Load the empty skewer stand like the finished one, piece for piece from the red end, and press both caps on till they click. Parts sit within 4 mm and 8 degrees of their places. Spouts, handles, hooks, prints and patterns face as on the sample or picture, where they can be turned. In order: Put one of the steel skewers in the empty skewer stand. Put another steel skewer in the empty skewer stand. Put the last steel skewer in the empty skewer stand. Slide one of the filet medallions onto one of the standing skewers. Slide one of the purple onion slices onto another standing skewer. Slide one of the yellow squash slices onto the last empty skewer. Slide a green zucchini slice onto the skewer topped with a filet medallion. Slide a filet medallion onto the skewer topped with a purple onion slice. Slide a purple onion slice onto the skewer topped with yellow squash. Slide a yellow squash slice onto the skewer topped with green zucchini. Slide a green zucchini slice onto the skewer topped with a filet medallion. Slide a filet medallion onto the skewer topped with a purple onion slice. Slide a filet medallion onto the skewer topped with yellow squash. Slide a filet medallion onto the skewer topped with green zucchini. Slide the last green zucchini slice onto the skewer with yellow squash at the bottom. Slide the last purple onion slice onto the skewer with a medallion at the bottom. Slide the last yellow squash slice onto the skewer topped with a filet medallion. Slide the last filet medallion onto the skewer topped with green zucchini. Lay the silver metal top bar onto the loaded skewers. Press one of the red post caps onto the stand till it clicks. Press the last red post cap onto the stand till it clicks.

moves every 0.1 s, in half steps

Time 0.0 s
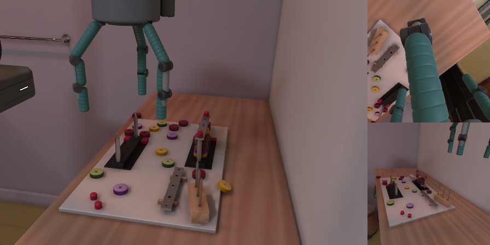C522 R477544377499600500483500402128e424463399

hold
B500505500
B500518500
B500534500
B500546500
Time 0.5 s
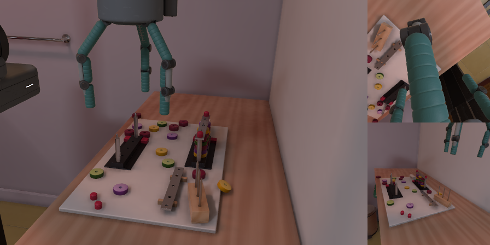C522 R479544385500600500483500402128e425463406

B500548499
B500541499
B500526500
hold
hold
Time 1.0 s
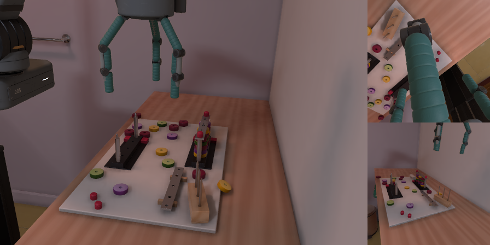C522 R482544402499600499483499402128e428463424

hold
hold
hold
hold
hold
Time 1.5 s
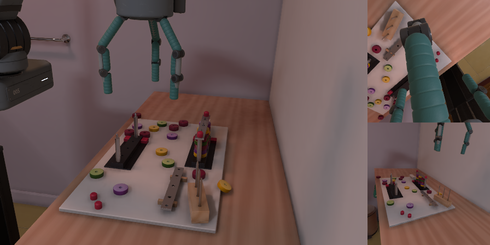C522 R481544401499600500483500402128e428463423

hold
hold
hold
R499506514500494500500
R498514530500488498500
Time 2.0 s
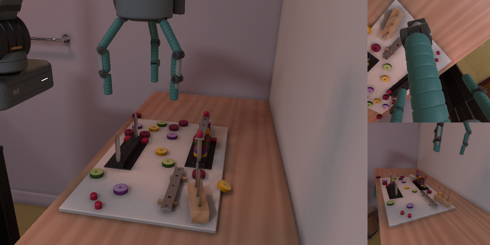C522 R481545403500600500486500401128e427463424

R497526556500480498500
R494536578500472500500
R495540588500466500500
R495540590500466500500
R493540589502466500500
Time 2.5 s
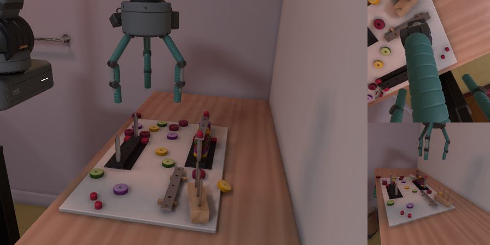C522 R480554422500600499510499401128e425460433

R493542589502466500500
R493542589502466500500
R493540589500468500500
R495536582500470500500
R496532572502472500500
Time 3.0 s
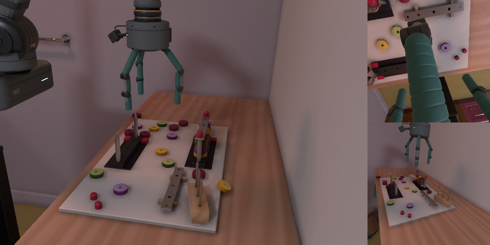C522 R479565445500600499540499409128e428460443

R495524550502480500500
R496514530500488500500
R499506512
R500502504
hold
hold
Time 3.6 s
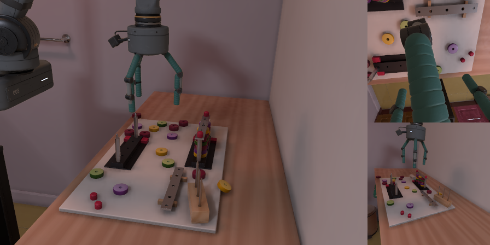C522 R478568453500600499550499413128e430461446

R504488496
R510478491502500502486
R519488483502502502500
R527506474500504500474
R532518470500506500500
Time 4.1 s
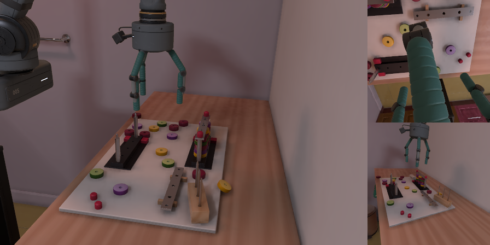C522 R481566450500600501549501413121e432462445

R534522470500506500473
R534526468500506498500
R534526468500506498478
R534526468
R534526468498504500483
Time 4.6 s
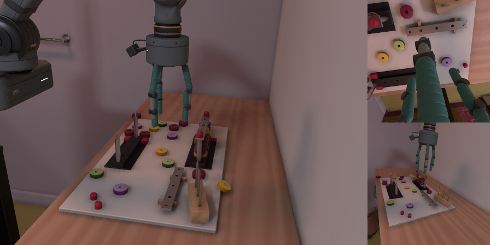C522 R491573441499600501544501410077e442468441

R534526468498506498500
R534524470500506498480
R532524468500506498500
R534526468500506498483
R534526468500506500500
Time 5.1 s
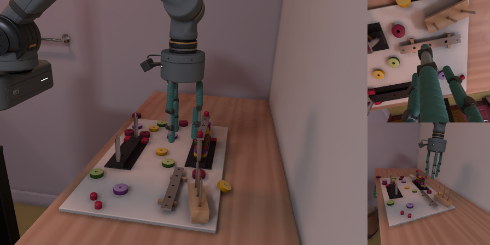C522 R500580432500600501539501408051e451475437

R534524470500504500479
R534524470498504498500
R534524470498506498489
R529520474
R521516481500502498500
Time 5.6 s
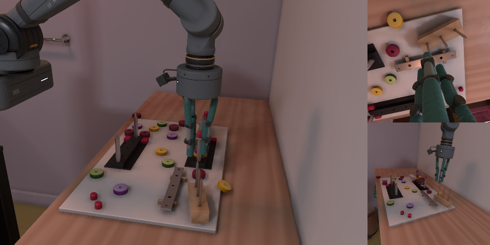C522 R509587425499600500535501406024e458484433

R510508491500502498500
R502502498
hold
hold
R500516498
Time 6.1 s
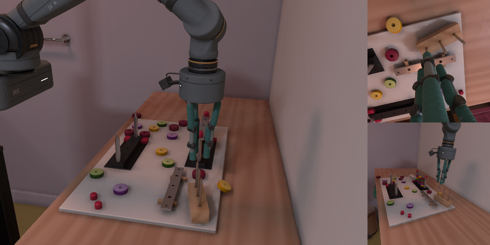C522 R510588423500600500534500406024e459485433

R500534498500500500497
R500552500
R500564500500500500495
R500564500
R500554500
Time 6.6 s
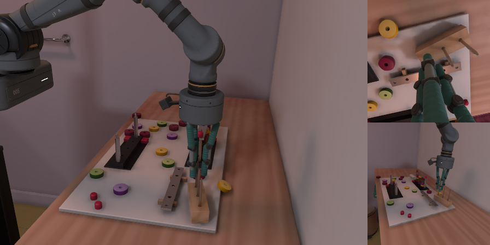C522 R510601423499600500534501406018e464493432

R500536498
R500520500
R500508500
hold
hold
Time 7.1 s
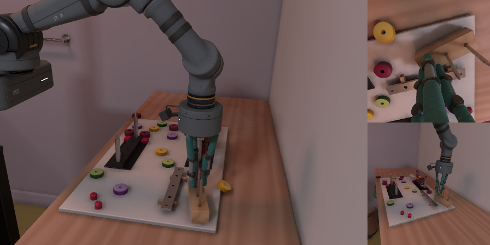C522 R510607423500600500534501406018e465496431

R500500500500500500482
hold
hold
hold
hold
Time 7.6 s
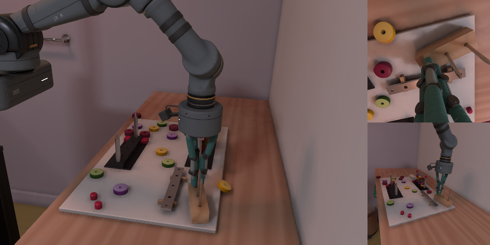C522 R510607423500600500534501406005e465496431

hold
hold
hold
R500496500
R500482500
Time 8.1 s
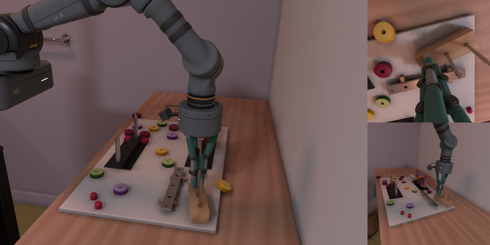C522 R510607423500600500534501406004e465496431

R500464500
R500446500
R496436504
R483442523
R468456546
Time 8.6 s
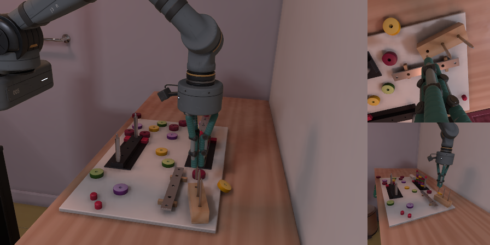C522 R509593425500600500534500406004e460487433

R452476569
R441492583
R437500588e464466542
R437500590
R435500588
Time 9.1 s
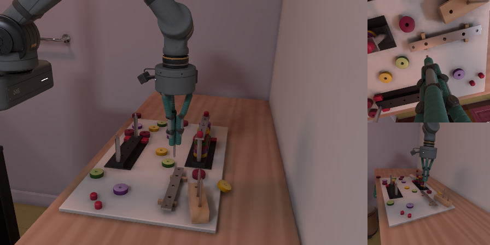C522 R495590444500600500534499406004e451475445

R437500588
R437502592
R437500592
R435500590
R437500588
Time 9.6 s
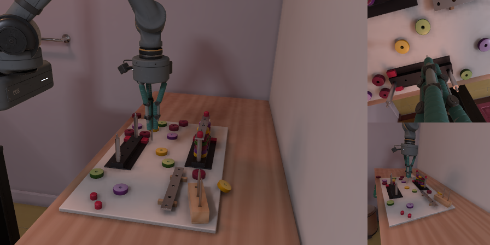C522 R476590471500600500534500406004e443469459

R437500588
R437504588
R446518577
R455534563
R474536537
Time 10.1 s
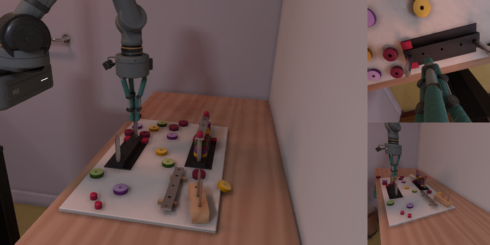C522 R462593491500600500534500406004e438469476

R491530515
R498522502
R500514498
hold
hold
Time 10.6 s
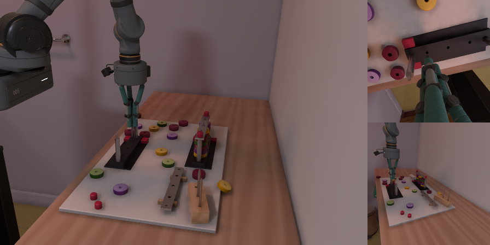C522 R460599495500600500534500406004e441472479

hold
R500500500
hold
R500508502
R500514500
R502516500
R500514500
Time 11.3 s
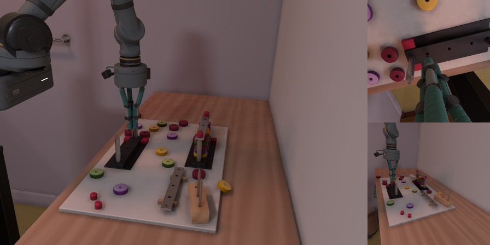C522 R460602495500600500534500406004e442473480

R500512500
R500512500
R500508500
hold
hold
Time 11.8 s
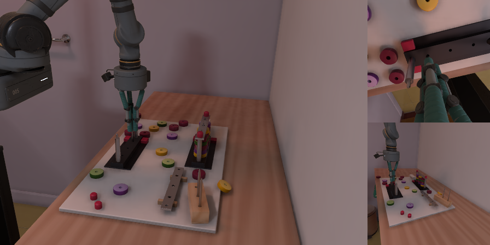C522 R460603495500600500534500406004e443475481

R500500500
R500498498
R500500498
R500504498
R500508500
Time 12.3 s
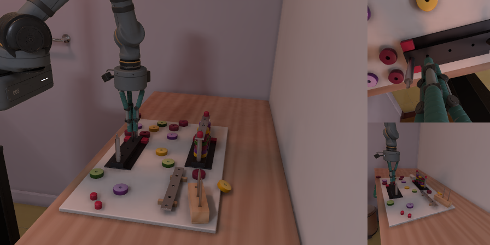C522 R460604494500600500534500406004e443475481

R500510500
hold
hold
hold
R500508500
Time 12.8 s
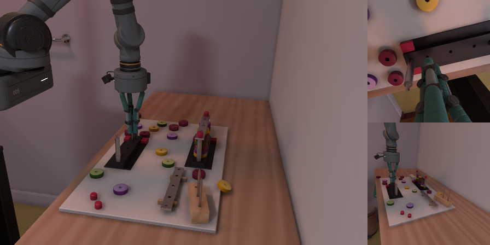C522 R460605494500600500534500406004e444476481

R500516500
R500514500
R500506500500500500510
R500502500500500500509
hold
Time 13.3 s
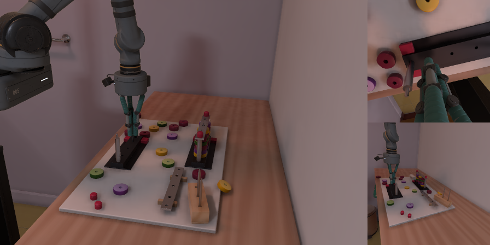C522 R460607494500600500534500406004e445478482

hold
hold
hold
hold
R500500500
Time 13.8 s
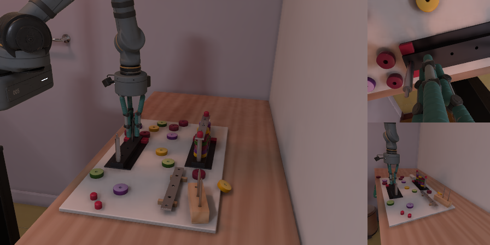C522 R460608494500600500534500406015e445478483

R500498500
R500482500
R500460500
R498430500
R498408500
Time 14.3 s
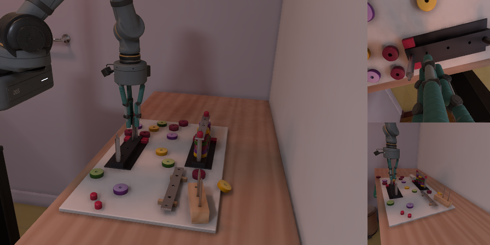C522 R460596494500600500534500406015e441472479

R502398496
R509404487
R528436458
R548468427498500500503
R559490409
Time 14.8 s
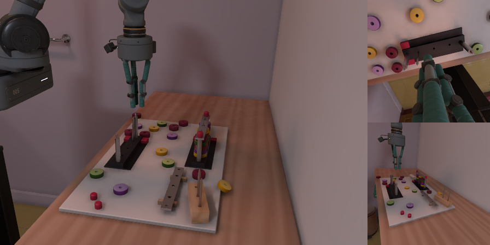C522 R465579486500600500534500406016e431462465

R563498402
R561502404
R561502404
R561502406
R561502404500500498503
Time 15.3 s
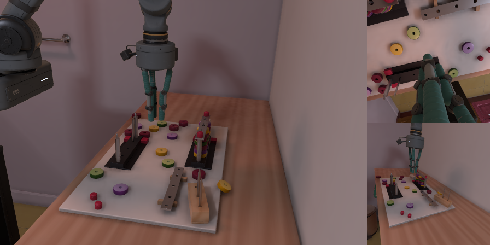C522 R482579460500600500534500406018e439466451

R561502406
R561500406498500498503
R561502406
R561502406
R561502404
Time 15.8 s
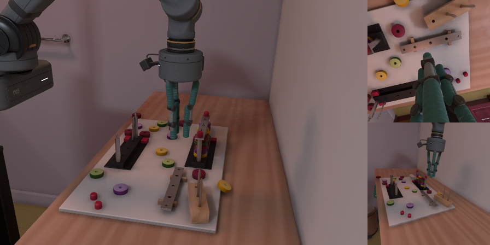C522 R499579432500600500534500406022e449473438

R559504407
R553516417
R546528429
R530532456
R515528483
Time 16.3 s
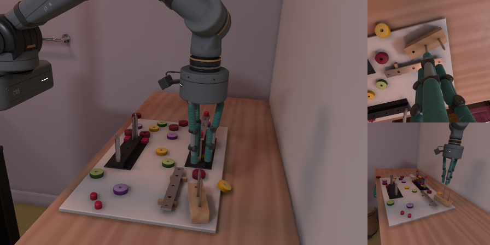C522 R510585413499600501534501406022e458486427

R506516500
hold
hold
hold
R498516500
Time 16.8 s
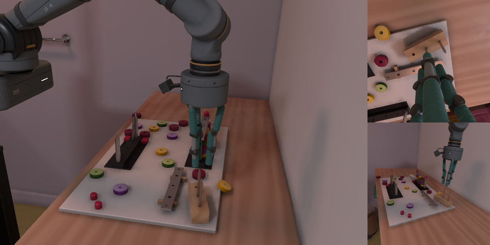C522 R511587413500600500534500406022e459487427

R498534502
R498554502
R500568502500500500496
R500566502
R500556500
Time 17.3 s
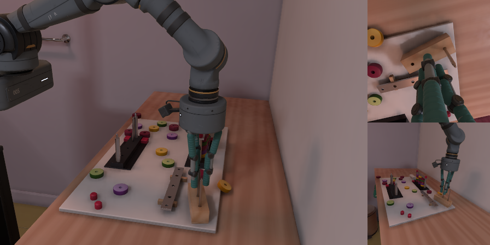C522 R511602414500600500534500406018e463494426

R500538500
R500520498
R500508500
hold
hold
R500498500500500500482
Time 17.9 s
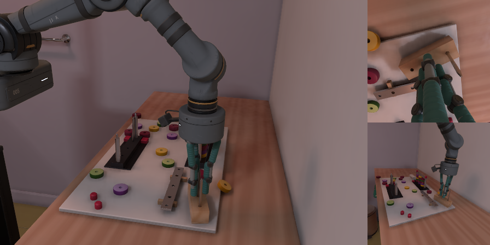C522 R511607414500600500534500406018e464498426

hold
R500500498
hold
hold
hold
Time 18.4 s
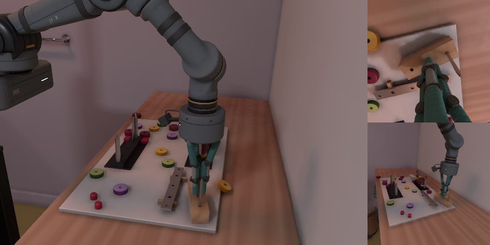C522 R510606414500600500534500406004e464498426

hold
hold
R500498500
R500484500
R500468500
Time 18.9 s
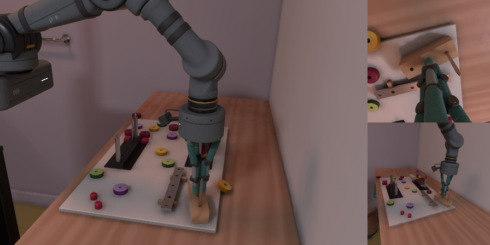C522 R511605414500600500534500406004e464497426

R498450502
R494440506
R481446523
R466464544
R452486565
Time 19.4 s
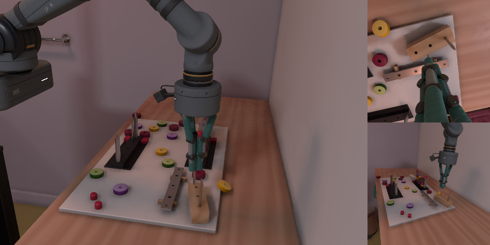C522 R507592419501600500534499406004e458486429

R440500577e468462534
R436508582
R434508580
R434508582
R436508582
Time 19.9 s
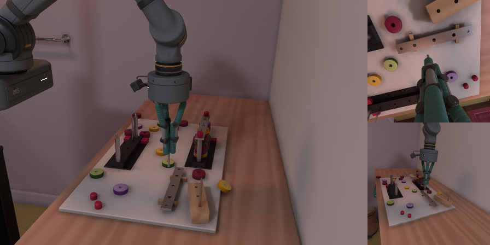C522 R492593438501600499534499406004e450476440

R436508582
R436508582
R436508582
R436508580
R436508582
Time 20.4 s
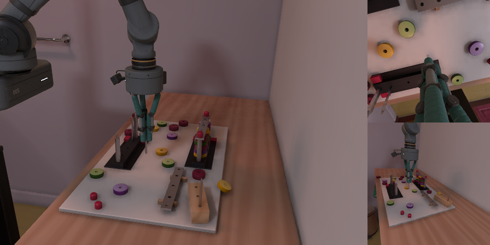C522 R475596460501600499534499406004e444471455

R436508580
R442508573
R449506563
R464504546
R479504527502500502500
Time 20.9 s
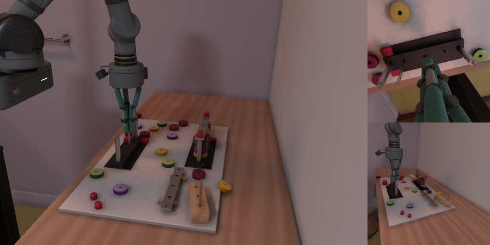C522 R459598480501600499534499406004e439469469

R491506511
R496508504
R500506500
hold
hold
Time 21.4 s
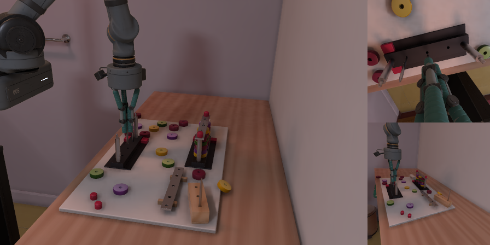C522 R458599482500600500534500406004e440470470

R500500500
R500502500
R500506500
R500510502
R500512502
R500512500
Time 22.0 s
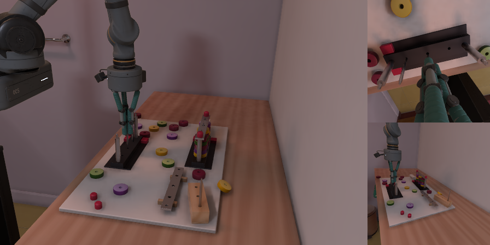C522 R458601482500600500534500406004e441471471

R500512500
R500510500
R500510500
R500510500
hold
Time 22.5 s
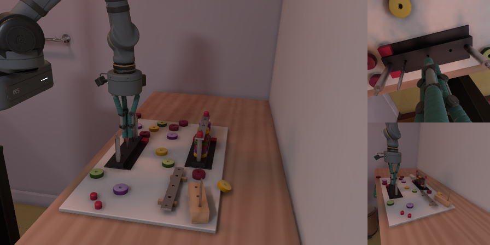C522 R458604482500600500534500406004e443474473

hold
hold
R500508500
R500514500
R500514500
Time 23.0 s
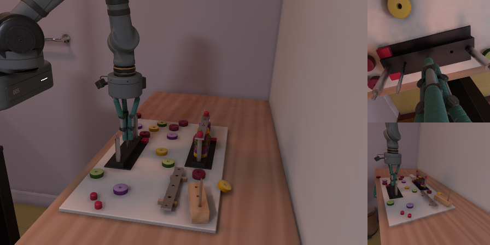C522 R458606482500600500534500406004e444475473

R500508500500500500510
R500502500500500500509
R500500500
hold
R500498500
